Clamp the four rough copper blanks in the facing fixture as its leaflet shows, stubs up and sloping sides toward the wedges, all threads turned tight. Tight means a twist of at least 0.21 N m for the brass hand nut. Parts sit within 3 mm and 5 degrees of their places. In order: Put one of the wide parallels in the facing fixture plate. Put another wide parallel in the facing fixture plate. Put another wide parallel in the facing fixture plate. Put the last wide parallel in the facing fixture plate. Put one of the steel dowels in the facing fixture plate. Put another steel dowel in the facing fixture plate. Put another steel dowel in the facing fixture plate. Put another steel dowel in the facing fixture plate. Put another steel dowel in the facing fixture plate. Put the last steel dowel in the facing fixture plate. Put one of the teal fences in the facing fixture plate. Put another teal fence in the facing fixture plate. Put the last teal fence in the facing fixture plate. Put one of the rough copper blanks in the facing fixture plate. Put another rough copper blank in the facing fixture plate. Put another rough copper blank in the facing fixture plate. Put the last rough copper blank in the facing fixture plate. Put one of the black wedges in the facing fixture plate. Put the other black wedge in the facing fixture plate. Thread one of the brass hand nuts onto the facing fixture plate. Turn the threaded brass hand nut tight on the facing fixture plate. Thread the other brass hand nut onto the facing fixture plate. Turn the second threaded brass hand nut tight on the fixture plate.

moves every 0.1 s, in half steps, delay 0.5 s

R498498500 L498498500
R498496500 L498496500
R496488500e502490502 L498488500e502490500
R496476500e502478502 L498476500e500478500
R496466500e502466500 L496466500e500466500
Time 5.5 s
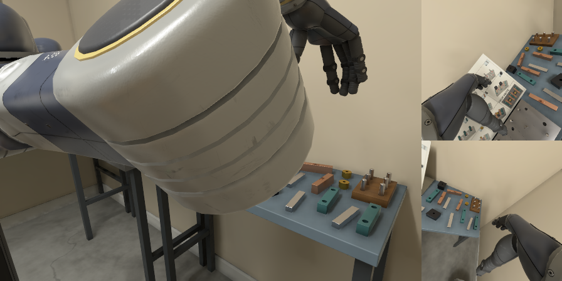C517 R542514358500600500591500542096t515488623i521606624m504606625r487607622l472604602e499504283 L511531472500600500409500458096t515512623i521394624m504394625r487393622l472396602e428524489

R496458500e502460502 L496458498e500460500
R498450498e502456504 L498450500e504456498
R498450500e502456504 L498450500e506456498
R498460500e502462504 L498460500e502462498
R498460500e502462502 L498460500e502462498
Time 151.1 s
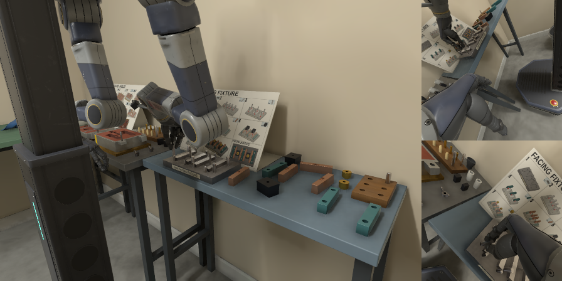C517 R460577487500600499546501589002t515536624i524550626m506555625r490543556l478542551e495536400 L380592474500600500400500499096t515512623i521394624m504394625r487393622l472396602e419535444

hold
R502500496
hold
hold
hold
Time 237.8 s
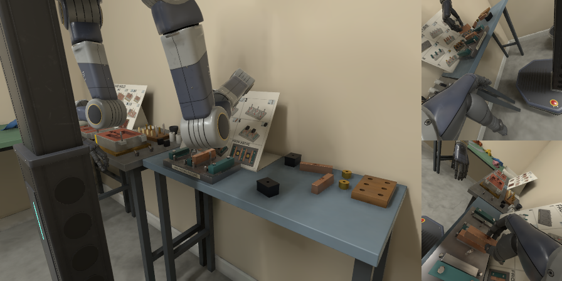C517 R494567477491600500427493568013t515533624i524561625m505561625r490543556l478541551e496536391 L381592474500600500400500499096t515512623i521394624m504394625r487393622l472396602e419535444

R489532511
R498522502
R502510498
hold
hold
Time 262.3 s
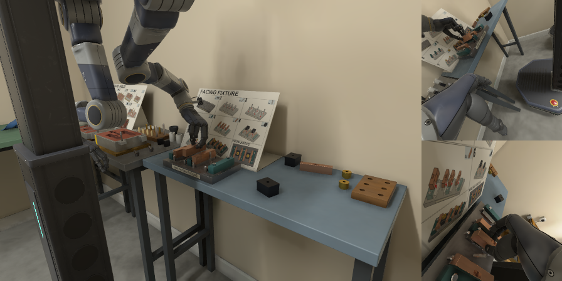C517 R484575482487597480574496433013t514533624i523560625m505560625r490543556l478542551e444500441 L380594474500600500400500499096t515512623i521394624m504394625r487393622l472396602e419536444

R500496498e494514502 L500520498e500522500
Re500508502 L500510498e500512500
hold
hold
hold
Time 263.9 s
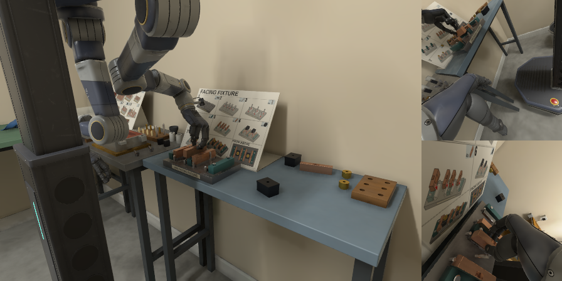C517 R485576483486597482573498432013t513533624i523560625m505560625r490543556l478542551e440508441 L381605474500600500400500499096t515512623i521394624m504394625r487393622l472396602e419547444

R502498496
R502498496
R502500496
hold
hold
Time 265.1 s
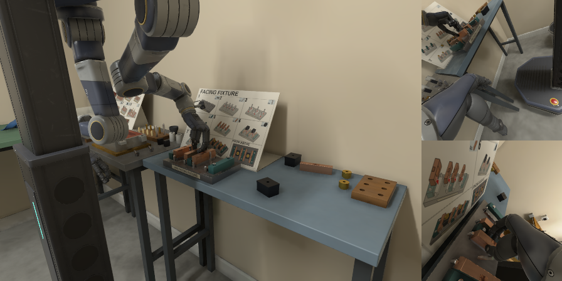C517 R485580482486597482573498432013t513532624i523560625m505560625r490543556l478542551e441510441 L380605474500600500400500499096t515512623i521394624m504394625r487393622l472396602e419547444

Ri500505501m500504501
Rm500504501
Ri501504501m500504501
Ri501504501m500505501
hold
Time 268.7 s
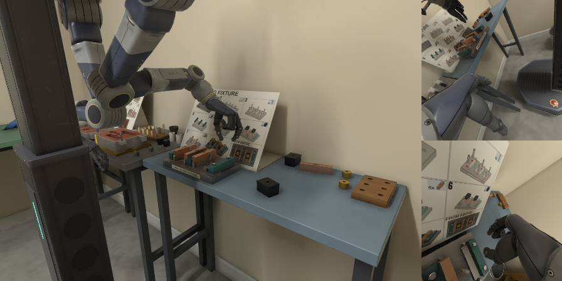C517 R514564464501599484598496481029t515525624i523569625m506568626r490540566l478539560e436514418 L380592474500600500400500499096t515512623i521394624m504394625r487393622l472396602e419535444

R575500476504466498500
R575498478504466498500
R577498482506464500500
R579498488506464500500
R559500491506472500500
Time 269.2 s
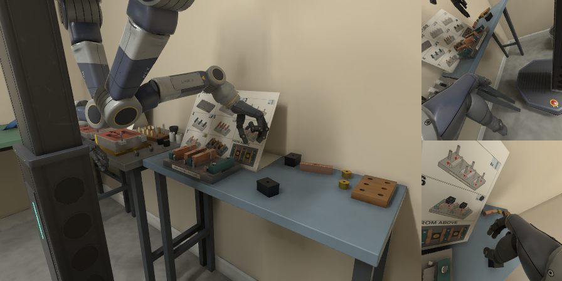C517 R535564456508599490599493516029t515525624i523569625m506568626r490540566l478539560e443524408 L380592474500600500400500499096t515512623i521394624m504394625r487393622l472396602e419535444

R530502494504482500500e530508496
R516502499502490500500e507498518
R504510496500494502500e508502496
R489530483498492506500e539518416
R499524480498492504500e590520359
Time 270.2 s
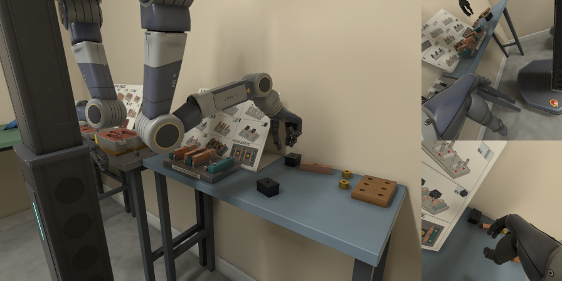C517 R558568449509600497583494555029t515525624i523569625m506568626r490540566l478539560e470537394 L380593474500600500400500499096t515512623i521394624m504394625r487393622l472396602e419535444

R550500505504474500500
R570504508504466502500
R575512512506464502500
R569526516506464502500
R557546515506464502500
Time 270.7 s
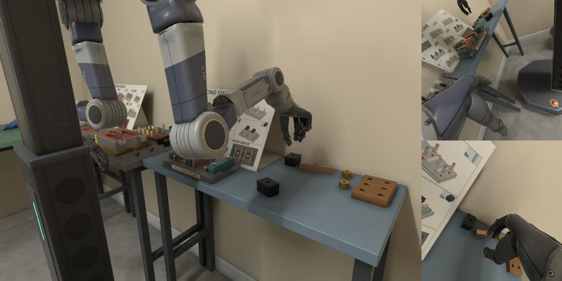C517 R566564452511599501579491560029t515525624i523569625m506568626r490540566l478539560e493536375 L381592474500600500400500499096t515512623i521394624m504394625r487393622l472396602e419535444

R539554512506472500500
R520554505504484500500e524486509
R504546500e508496506
R498530498500498498500
R496516500
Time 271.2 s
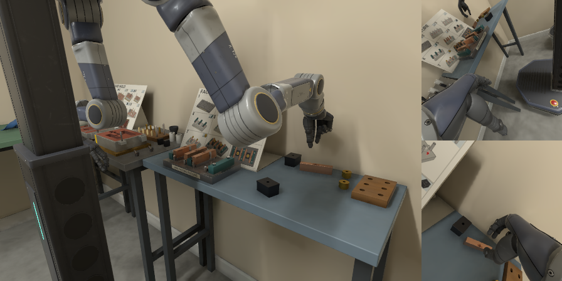C517 R584569456507599508557490582029t515525624i523569625m506568626r490540566l478539560e517526369 L381592474500600500400500499096t515512623i521394624m504394625r487393622l472396602e419535444

R498506500
R498502500
hold
hold
R498498498
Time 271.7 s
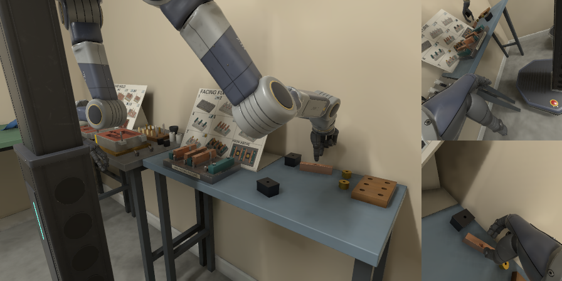C517 R588581457506599510547488587029t515525624i523569625m506568626r490540566l478539560e524522370 L381592474500600500400500499096t515512623i521394624m504394625r487393622l472396602e419535444

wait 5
R496498502
hold
hold
hold
R496510500
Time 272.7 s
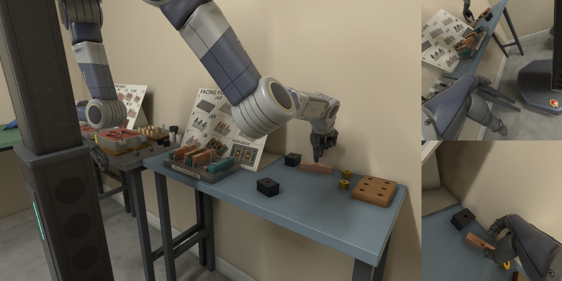C517 R588581457506599510547488587029t515525624i523569625m506568626r490540566l478539560e524523371 L381592474500600500400500499096t515512623i521394624m504394625r487393622l472396602e419535444

R496522500502498500500
R496530500
R498532500
R498524500
R498514500
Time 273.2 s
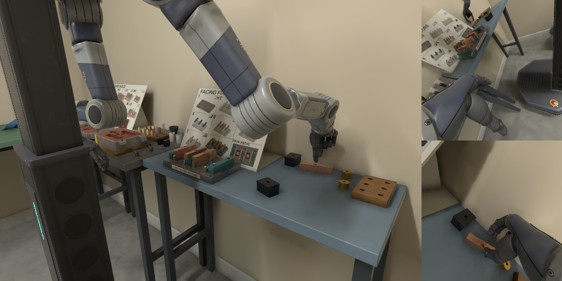C517 R588581457506599510547488587029t515525624i523569625m506568626r490540566l478539560e524523371 L381592474500600500400500499096t515512623i521394624m504394625r487393622l472396602e419535444

R498506500
hold
hold
Rt500505500i500496500m500495500
Ri500495500m500494500
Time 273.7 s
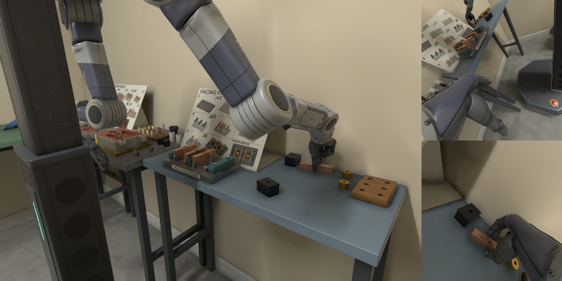C517 R588589458506599511546488588029t515525624i523569625m506568626r490540566l478539560e523524373 L381592474500600500400500499096t515512623i521394624m504394625r487393622l472396602e419535444

Rt500505500i500495500m500494500
Rt500504500i500495500m500494500
Rt500504500i500495500m500497499
Rt500501500i500495500m500499499
Rt501505499i500497499m500495498
Rt502516495i499493497m500490496r500500498l500500498
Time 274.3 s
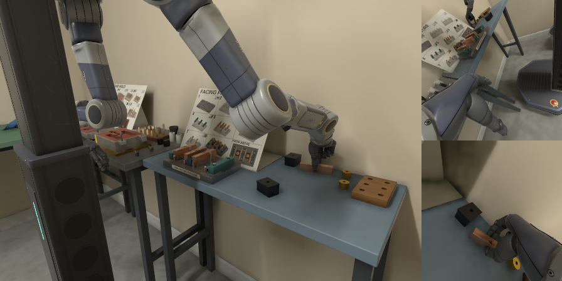C517 R588590458506599511546488588021t515529624i523565625m506564626r490540566l478539560e523524373 L381592474500600500400500499096t515512623i521394624m504394625r487393622l472396602e419535444

Rt503526490i498488495m499485494r500500497l501500497
Rt503529488i498486495m499485493r500500497
Rm499484493r500500497l501501497
Rr500500497
Ri497486495r500500497l500500498
Rr500500497l500500498
hold
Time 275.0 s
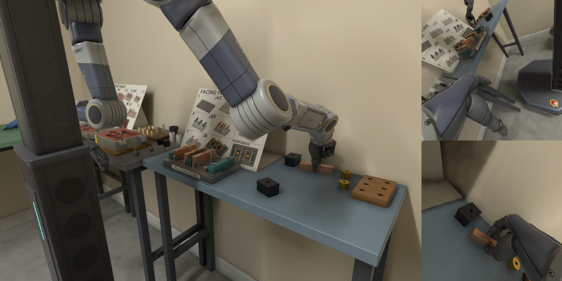C517 R588590458506599511546488588014t515532624i524561625m506561625r490540564l479539558e523524373 L381592474500600500400500499096t515512623i521394624m504394625r487393622l472396602e419535444

R498498498r500501497l500501498
R498488498
R498474498
R500456500r499501499l500501498
R498442500
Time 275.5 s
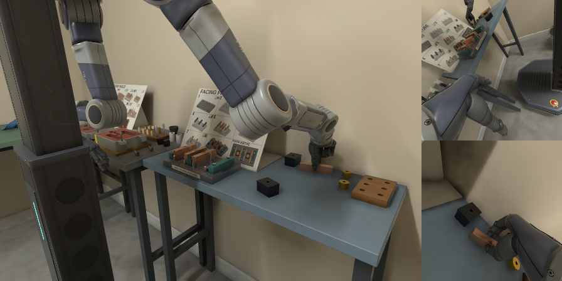C517 R588590458506599511546488588013t515533624i523561625m507561626r490540559l479540554e523524373 L381592474500600500400500499096t515512623i521394624m504394625r487393622l472396602e419535444

R490430499500490500500e513484481
R484426497500480500500r500502499e519478477
R470434492500472500500e511482477
R455446489500466500500e503490476
R445462489500462500500e497496478
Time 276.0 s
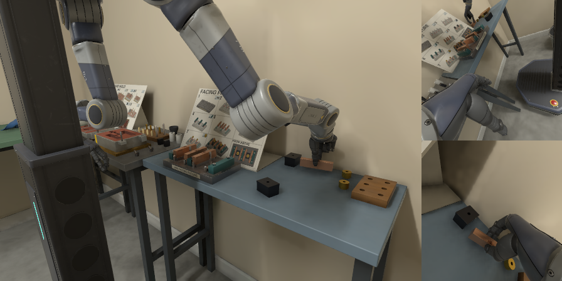C517 R588584457505599511546488588013t515533624i523561625m507560626r490541557l478541551e523524372 L381592474500600500400500499096t515512623i521394624m504394625r487393622l472396602e419535444

R435476488500462500500e491500479
R431486488500464500500e487502481
R431492486500464502500e485502485
R431496486500462502500e487502487
R431496488500464500500e489502487
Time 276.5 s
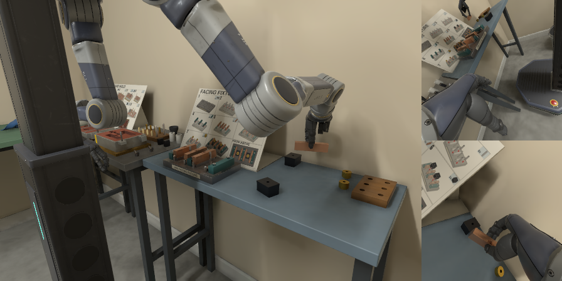C517 R580568456503599512524488596013t515533624i523561625m507560626r490543556l478542551e525520366 L381592474500600500400500499096t515512623i521394624m504394625r487393622l472396602e419535444

R431496488500464500500e489504489
R431496486500464502500e490502491
R431496486500464502500e494500492
R431496486500464500500e496500492
R431498486500464500500e496500494
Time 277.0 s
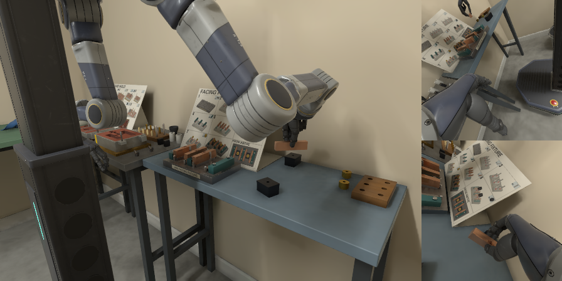C517 R562566452499599512489488599013t515532624i523561625m507560626r490543556l478542551e521521361 L381592474500600500400500499096t515512623i521394624m504394625r487393622l472396602e419535444

R433502486500464502500e498500498
R437514489500464502500e500500502
R441528489500464500500
R454550491500468500500
R470566494500474500500
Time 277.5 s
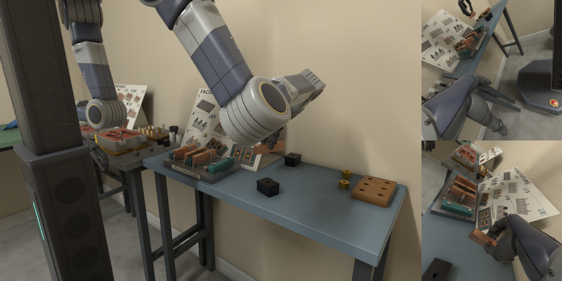C517 R543566449495599511457488589013t515532624i523561625m507560626r490543556l478542551e518522358 L381592474500600500400500499096t515512623i521394624m504394625r487393622l472396602e419535444

R484564497500484500500
R492552498
R498536498
R498524498
R498514500
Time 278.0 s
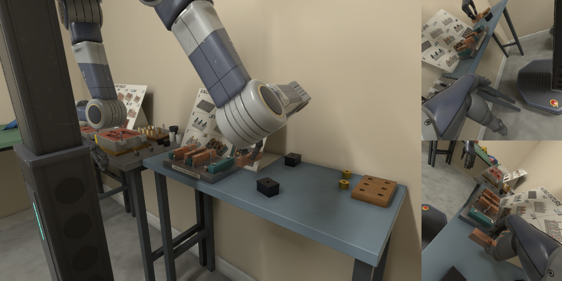C517 R528576446492599509430488571013t515532624i523561625m507560626r490543556l478542551e516523359 L381592474500600500400500499096t515512623i521394624m504394625r487393622l472396602e419535444

R498508500
hold
hold
hold
R498500498t501515495i499493498m499492497
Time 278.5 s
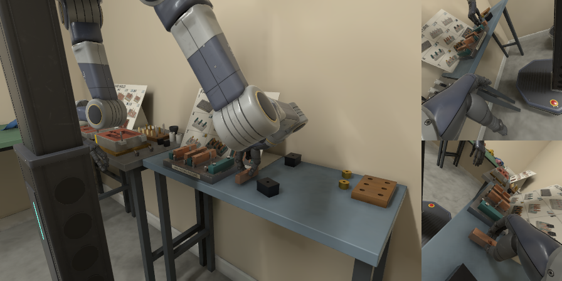C517 R527588446491599509427487567013t515532624i523561625m507560626r490543556l478542551e515525362 L381592474500600500400500499096t515512623i521394624m504394625r487393622l472396602e419535444

Rt501500500i500499500m500499500
Rt500499500i500502500m500501500
Rt500498500i500503500m500503500
Rt500497500i500504500m500504500
Rt500494500i500506500m500508500r500499502l500499501
Rt500496500i500504500m500506499r500497503l501498505
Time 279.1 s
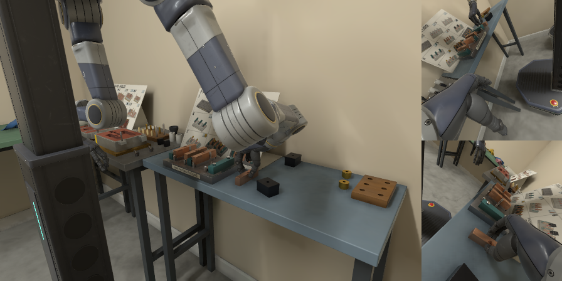C517 R527590446491599509427487567013t515532624i523561625m507560626r490543556l478542551e515526363 L381592474500600500400500499096t515512623i521394624m504394625r487393622l472396602e419535444

Rm500503499r500499505l500499504
R500498500r500499503l501498504
Rr500501504l500499504e508494498
Rr500500504l501499504
hold
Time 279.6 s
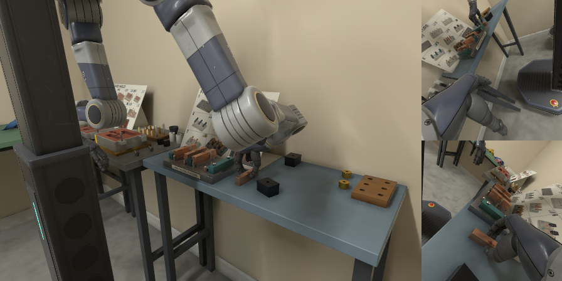C517 R527590446491599509427488567023t515527624i523566626m507566626r490543556l478541551e515526363 L381592474500600500400500499096t515512623i521394624m504394625r487393622l472396602e419535444

R496488500r500500502
R496470500500502500500r500500502l500500501
R498462498500510500500r500499501
R498470498500522500500r500499501
R498478498500530500500
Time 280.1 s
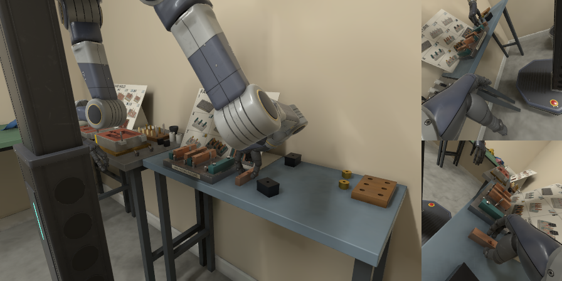C517 R527589446491599509427488567028t515525624i523568626m507569625r490541563l478539558e516525363 L381592474500600500400500499096t515512623i521394624m504394625r487393622l472396602e419535444

R496482498500534500500
R498484500500536500500
R498486500498536500500e463504478
R498490500498536500500e482490467
R498490498500536500500e498478458
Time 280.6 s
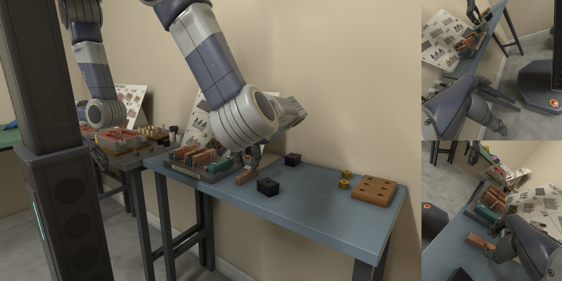C517 R527583446492599509433488573028t515525624i523568626m507569625r490541566l479539560e513525360 L381592474500600500400500499096t515512623i521394624m504394625r487393622l472396602e419535444

R498490498500536500500e504472456
R498492498500536500500e508470460
R498492500500536500500e508472466
R496492500500536498500e506478472
R496492500500536500500e497486478
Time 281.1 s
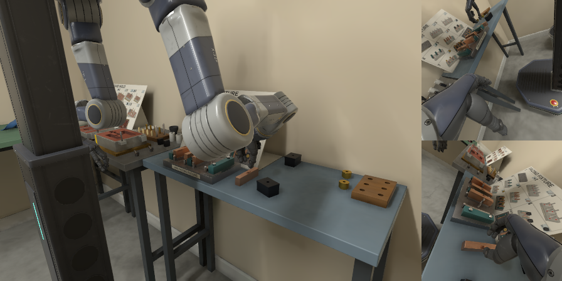C517 R527579446495599510462489592028t515525624i523568626m507569625r490540566l479539560e502526353 L380592474500600500400500499096t515512623i521394624m504394625r487393622l472396602e419535444

R498492498498536500500e493490484
R498490500498536500500e499490488
R498492500500538500500e505488490
R498492500500538500500e506492492
R498492500500536500500e504498498
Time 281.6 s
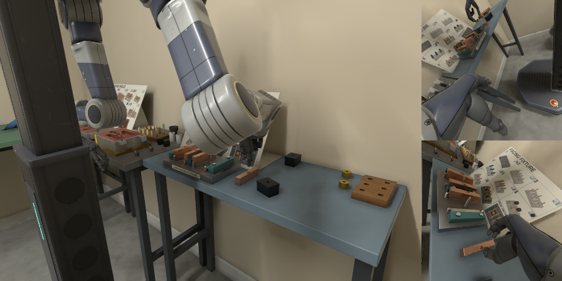C517 R527577446500599511495489599028t515525624i523568626m507569625r490540566l479539560e504519343 L381592474500600500400500499096t515512623i521394624m504394625r487393622l472396602e419535444

R496492500500536500500e500504504
R498492500500538500500e498508508
R498492500498538500500e495512512
R498490500500536500500e495514516
R500492500500536500500e497516518
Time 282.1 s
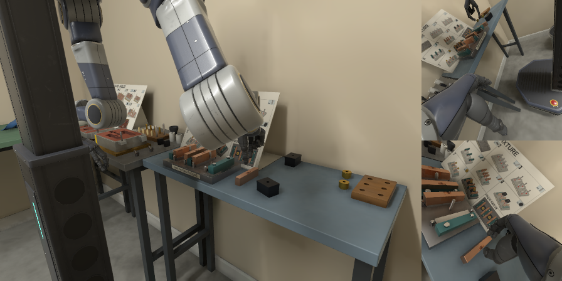C517 R527575445503599510530490595028t515525624i523568626m507569625r490540566l479539560e504516339 L381592474500600500400500499096t515512623i521394624m504394625r487393622l472396602e419535444

R498492500498536500500e503518524
R498492500498536500500e509516527
R498492498500538500500e514516529
R496492498500538502500e516516533
R496492498500536502500e514516537
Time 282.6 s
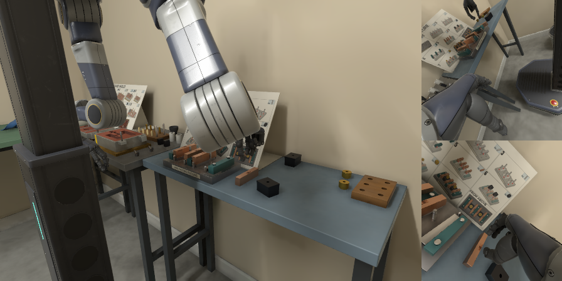C517 R526573445506599508561490579028t515525624i523568626m507569625r490540566l479539560e503518342 L380592474500600500400500499096t515512623i521394624m504394625r487393622l472396602e419535444

R496494498498536500500e512518539
R496496496498536500500e512518541
R494498496500536500500e508516540
R494502498500536500500e500518540
R496506498498536500500
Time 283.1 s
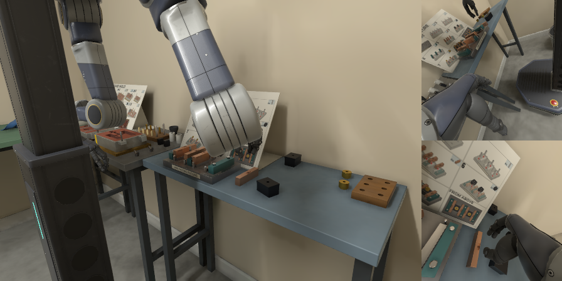C517 R526571445508600505585491552028t515525624i523568626m507569625r490540566l479539560e506523349 L380592474500600500400500499096t515512623i521394624m504394625r487393622l472396602e419535444

R496506496498536500500
R496506498500536500500
R496506498500536500500
R498506498500536502500
R500508498500536502500
